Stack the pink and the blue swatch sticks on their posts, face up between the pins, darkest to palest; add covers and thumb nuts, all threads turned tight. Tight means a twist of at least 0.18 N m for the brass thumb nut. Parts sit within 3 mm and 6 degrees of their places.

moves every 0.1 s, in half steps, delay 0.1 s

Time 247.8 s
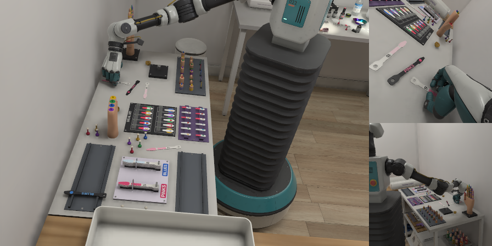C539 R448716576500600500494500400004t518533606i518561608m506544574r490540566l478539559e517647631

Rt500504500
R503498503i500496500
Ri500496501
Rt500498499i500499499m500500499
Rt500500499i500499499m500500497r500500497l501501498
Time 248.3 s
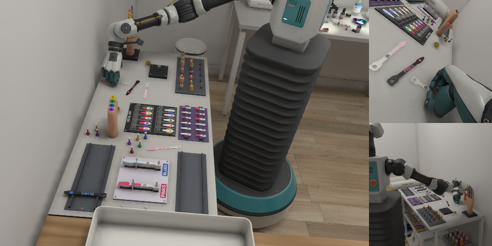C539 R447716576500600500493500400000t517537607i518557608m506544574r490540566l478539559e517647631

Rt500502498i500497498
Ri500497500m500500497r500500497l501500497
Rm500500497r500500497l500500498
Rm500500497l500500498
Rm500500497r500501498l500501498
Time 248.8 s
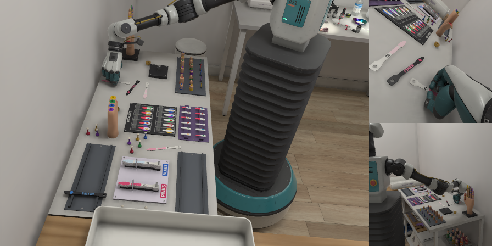C539 R447716576500600500493500400000t517535606i519555607m506544570r490540562l479540556e517647631

R503492501
R503474501
R506450495501506502500
R518426481501518502500
R534426458500526500500
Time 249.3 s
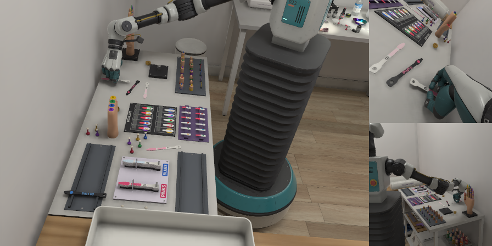C539 R447712576500600500492500400000t517535606i519555608m506544568r490541560l478541555e517644635

R553444432500534500500
R566468413499540498500
R573486403497544499500
R570492402497546499500
R567494401498546501500
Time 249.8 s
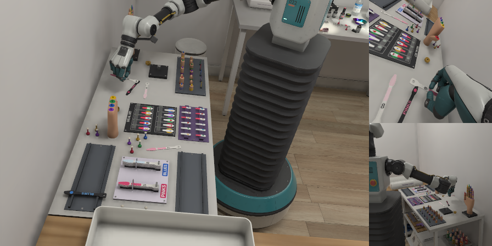C539 R460701559500600501463501407000t517535606i519555608m506544568r490541560l478541555e520643643

R565492402501546502500
R566494404501542502500
R564492409501536502500
R558494419500528500500
R544494438500518500500
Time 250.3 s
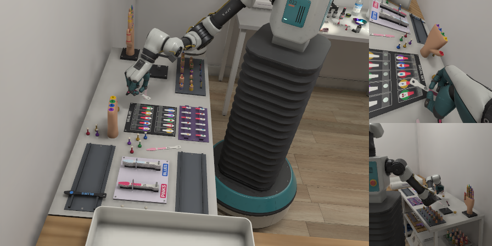C539 R477700535500600500431500427000t517535606i519555608m506544568r490541560l478541555e538672616

R524496470
R508498494501502502500
R502498504
hold
hold
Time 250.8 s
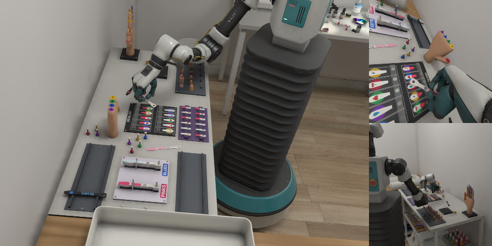C539 R482700526500600500425500434000t517535606i519555608m506544568r490541560l478541555e546677604

B504502502
B512505505
Rt501502500i501497498 B521510509
B530514512
B538517516
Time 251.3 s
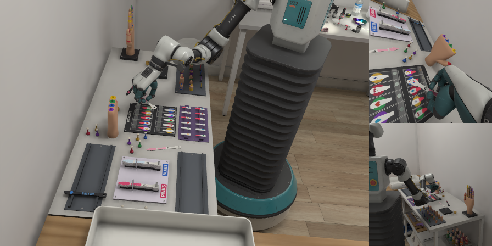C539 R483699521500600499426499432000t517535606i519555608m506544568r490541560l478541555e546677598

B544520519
Rt500504498 B546522520
B546522520
B546521519
B542519518
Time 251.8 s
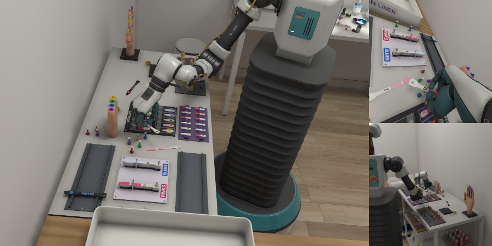C539 R487700485500600500431500428000t518535607i519554607m506544567r490541560l478541555e545677568

B536517515
B529513513
B520509509
B509504504
hold
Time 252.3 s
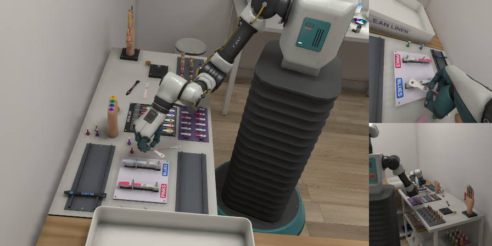C539 R492700459500600500435500424000t518535607i519555607m506544567r490541560l478541555e545677545

hold
hold
hold
hold
hold
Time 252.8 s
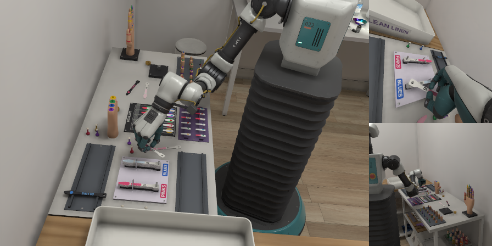C539 R492700459500600500435500424000t517535607i519555607m506544567r490541560l478541555e545677544

hold
hold
hold
hold
R498498470500486500500
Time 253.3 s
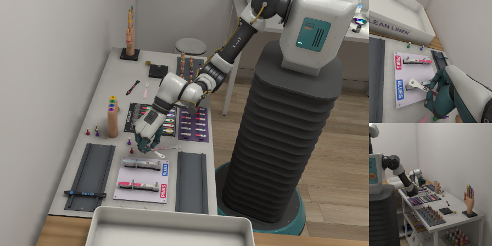C539 R492700459500600500435500424000t517535607i519555607m506544567r490541560l478541555e545677544

R494500439500468500500
R491500416500450500500
R489502408500440500500
R486500407498438501500
R489500413498444501500
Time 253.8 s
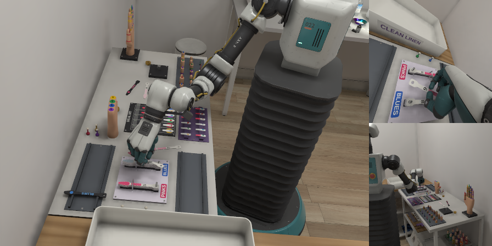C539 R490700446500600500456500410000t517535607i519555607m506544567r490541560l478541554e542671529

R494504434498458501500
R499508459498476501500
R499508483499490503500
R500500496
R503496501500500500500t501504498i500499500
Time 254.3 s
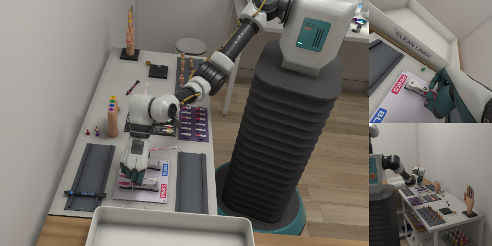C539 R488703429500600500492500400000t517535607i519555607m506544567r490541560l478541554e539660513

hold
R503496501
R501500502
R501504502500502500500
R503504501500504500500
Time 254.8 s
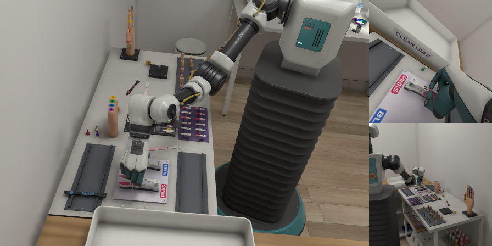C539 R488703428500600500492500400000t518536607i519556608m506544567r490541560l478541554e539659513

R503504501
R503506501
R503506501
R503504501
R503500501
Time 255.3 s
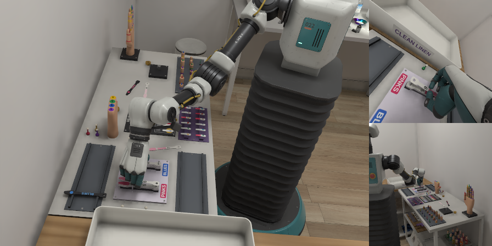C539 R488706428500600500490500400000t518536607i519556608m506544567r490541560l478541554e540660513

hold
hold
R503488501
R503480501
R503478501
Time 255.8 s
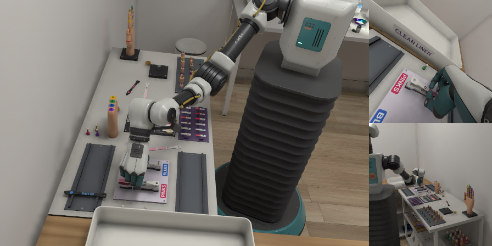C539 R488706428500600500490500400000t518536607i519556608m506544567r490541560l478541554e540660513

R503482501
Ri500497498
R501492502
hold
hold
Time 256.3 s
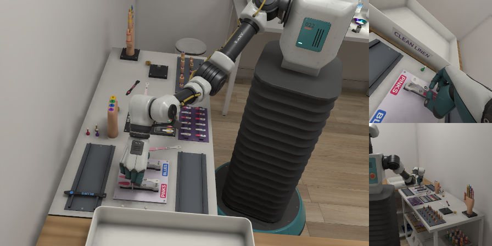C539 R488703428500600500490500400000t518536607i519556608m506544567r490541560l478541554e540659513

hold
R503498503500492504500
R503500503500486509500
R503504503500484511500
R503506503500486509500
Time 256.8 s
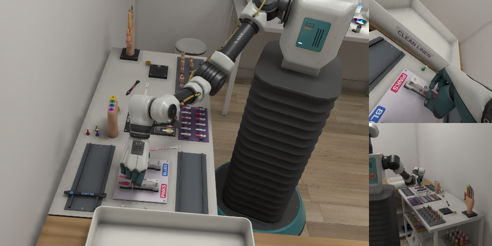C539 R487703429496600500496500400000t518536607i519556608m506544567r490541560l478541554e540660513

R503508503
R503506501
R503506501
R504506500
hold
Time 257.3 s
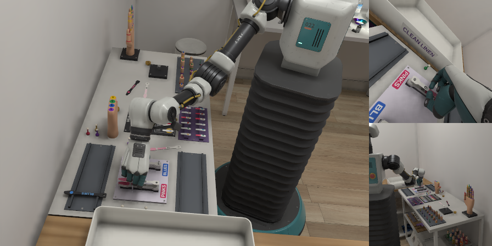C539 R487706429494600500501500400000t518536607i519556608m506544567r490541560l478541554e540660513

R503498501
hold
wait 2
R503504501
R503512501t500502499
R503512501t500501500i500499500
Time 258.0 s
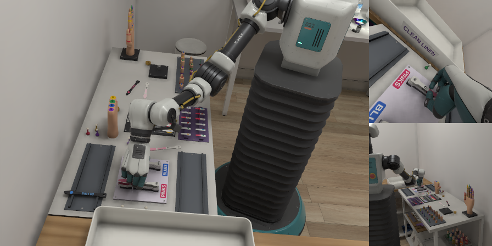C539 R488708429494600500501500400000t518536607i519556608m506544567r490541560l478541554e540660513

R503504501t500499500i500501500
R503498501t500497500i499504500
Rt500496500
Rt500498500i500504500m500500502r500500502l500500502
Ri500502500r500499503l501498503
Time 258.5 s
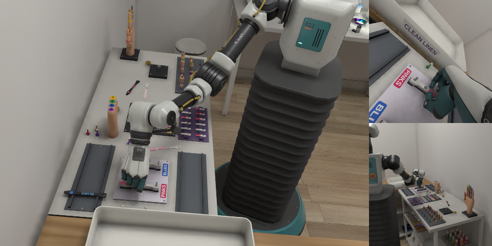C539 R488709429494600500501500400004t518533607i518559608m506544567r490541560l478541555e540660513

Rm500500502
R503486503m500500502r500499503l501499503
R503470503500498500500m500500502r500500502l500500502
R506458519499496498500m500500502r500500502
R517456547501494497500m500500502l500500501
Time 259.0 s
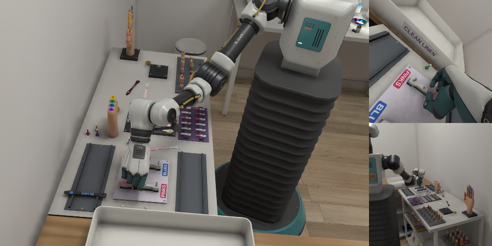C539 R488706429494600500502500400004t518533607i518561608m506544571r490540565l479539559e540660513

R527468580501492497500m500500502
R535482596501488497500m500500502
R538494608500486496500m500500502
R538498608500486496500
R539498610501484497500
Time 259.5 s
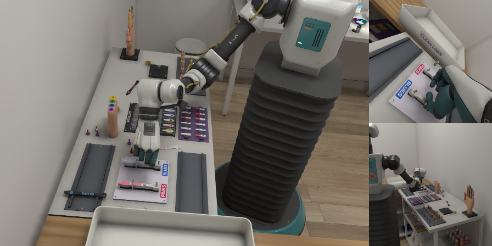C539 R495701450496600499511500401004t518533607i518561608m506544574r490540566l479539560e536669536

R540498607501484497500
R539502601500486496500
R534512590502488495500
R526524567502492495500
R513532534
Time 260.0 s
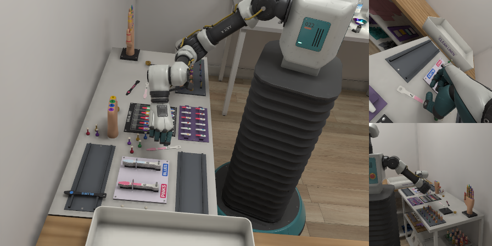C539 R503702474498600499522500402004t518533607i518561608m506544574r490540566l479539560e526662571

R504528509501498497500
R502514499
hold
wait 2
R502496499
R502504499
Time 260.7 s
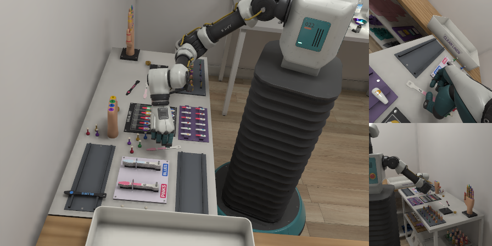C539 R505708478500600500524500403004t518533607i518561608m506544574r490540566l479539560e526661575

R502520499
R502532499
R502532499
R502526499
R503516501
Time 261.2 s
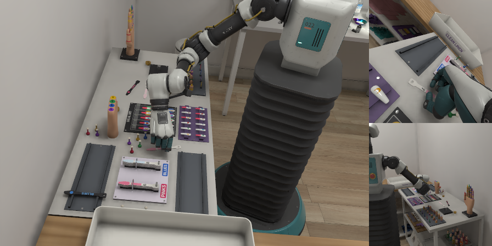C539 R505714478500600500524500403004t518533607i518561608m506544574r490540566l479539560e529665573

R503508501
hold
Rt499500500
Rt499505500i500495501
hold
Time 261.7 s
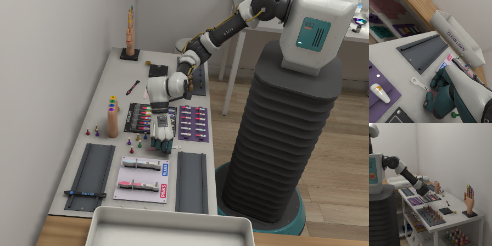C539 R505716478500600500524500403004t518533607i518560608m506544574r490540566l479539560e531666573

Rt500504500i500495500
Ri500495500
Rt500499499i500498499
Rt501500498i501498498m500500497r500501498l500501498
Rt501502498i501497499r500500497l501500497
